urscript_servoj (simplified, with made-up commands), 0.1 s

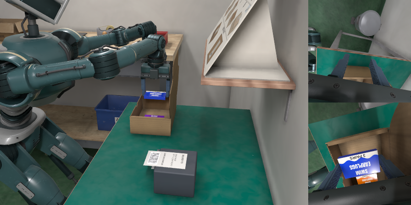R joints 100 -5 -92 66 -79 91 -19, 470 95 99, 0 1 -100, 100 -1 0, 87. L joints 89 58 -72 113 86 -99 -36, 454 254 126, 22 0 -98, 98 0 22, 50. Torso joints 268. Base. Camera 647 -1087 568, -14 91 -39, 99 15 -1
right: servoj([1.7514, -0.0847, -1.6131, 1.1492, -1.3770, 1.5866, -0.3324])
right: rq_move(54)
left: servoj([1.5466, 1.0126, -1.2519, 1.9719, 1.4980, -1.7194, -0.6350])
left: rq_move(139)
set_torso([0.268])
set_base([0.000, 0.000, 0.0000])

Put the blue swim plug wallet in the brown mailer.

right: servoj([1.7235, -0.0932, -1.6318, 1.1447, -1.3950, 1.5601, -0.3312])
right: rq_move(61)
left: servoj([1.5464, 1.0117, -1.2524, 1.9702, 1.4978, -1.7190, -0.6362])
set_base([0.000, 0.000, -0.0003])
